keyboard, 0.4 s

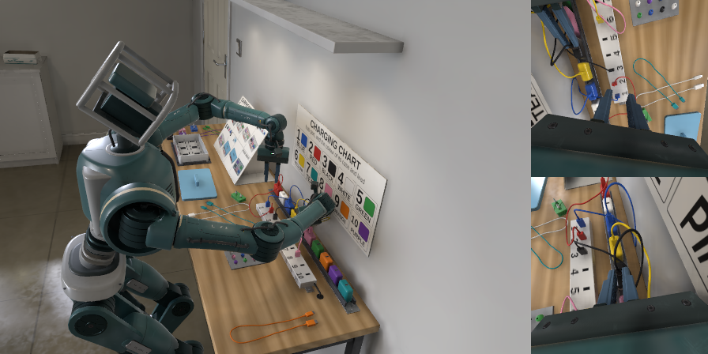R 195 831 1205, -15 73 67, 95 -9 31, 11. L 68 727 1293, -1 99 -11, -99 0 10, 26. Base. Camera 910, 3 49 87, 100 -6 0

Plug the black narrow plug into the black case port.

R> f3 x11
